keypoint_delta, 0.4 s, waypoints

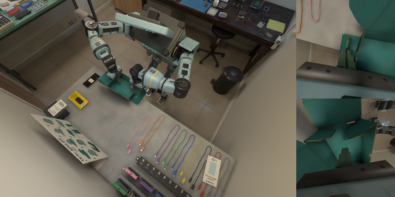R -234 965 626, 20 97 -16, 55 3 84, 0. L -79 960 514, 1 96 -30, -81 18 56, 3. Base. Camera 1883, -1 90 44, 100 1 0

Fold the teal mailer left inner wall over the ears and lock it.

R474473556497486458484499470 L500499500502499498494501503
